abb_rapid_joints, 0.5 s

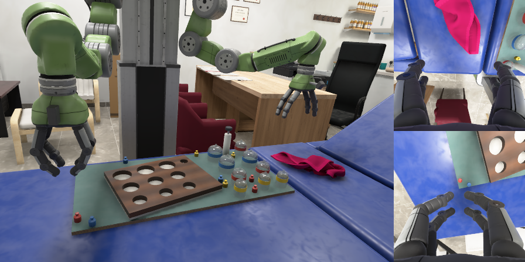R joints 14 20 40 50 124 143 32, 586 -321 871, 0 0 -100, 20 98 0, 18, tips 18 -17 146, 18 17 147, -18 17 147, -18 -17 147. L joints 43 -21 81 53 61 -148 108, 375 469 887, 0 0 -100, 0 -100 0, 126, tips 18 74 147, 18 -74 147, -18 -74 147, -18 74 147. Torso joints 676. Base. Camera 1113 -274 1134, -86 38 -34, 38 92 7
T_ROB_R: MoveAbsJ [13.8,19.8,40.4,50.2,123.9,142.9,31.7], vmax, fine, tool0;
T_ROB_R: g_MoveTo 18.4;
T_ROB_R: Set_thumb [18.4,-17.4,146.5];
T_ROB_R: Set_index [18.4,17.0,146.6];
T_ROB_R: Set_middle [-18.4,17.0,146.6];
T_ROB_R: Set_ring [-18.4,-17.1,146.7];
T_ROB_L: MoveAbsJ [42.8,-20.7,81.2,52.5,60.5,-148.4,107.7], vmax, fine, tool0;
T_ROB_L: g_MoveTo 126.1;
T_ROB_L: Set_thumb [18.4,74.0,146.6];
T_ROB_L: Set_index [18.4,-74.1,146.5];
T_ROB_L: Set_middle [-18.4,-74.1,146.5];
T_ROB_L: Set_ring [-18.4,74.1,146.5];
Set_torso [676.0];
Set_base [0.0,0.0,0.0];

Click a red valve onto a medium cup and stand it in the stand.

T_ROB_R: MoveAbsJ [13.6,20.3,33.2,52.7,129.6,135.0,37.7], vmax, fine, tool0;
T_ROB_R: g_MoveTo 18.7;
T_ROB_R: Set_thumb [18.4,-17.7,147.2];
T_ROB_R: Set_index [18.4,17.3,146.7];
T_ROB_R: Set_middle [-18.4,17.3,146.7];
T_ROB_L: MoveAbsJ [42.7,-20.7,81.1,52.5,60.4,-148.3,107.7], vmax, fine, tool0;
